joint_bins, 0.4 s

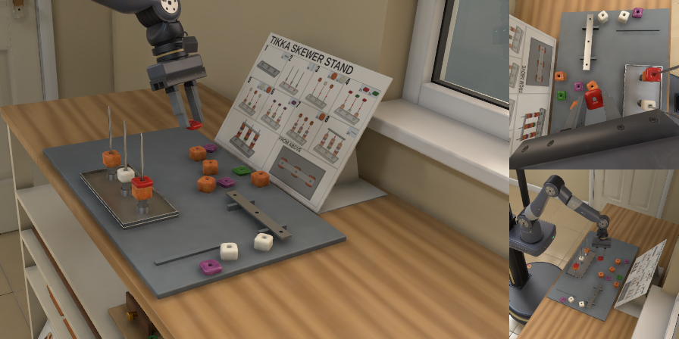R joints -4 40 74 -26 62 -94, 594 -54 160, 13 -39 -91, -94 -33 0, 31. Torso joints 532. Base. Camera 56 -1072 585, 51 75 -42, 84 -54 6

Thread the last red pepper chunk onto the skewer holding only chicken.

98 100 151 131 159 184 67 128 128 128 128
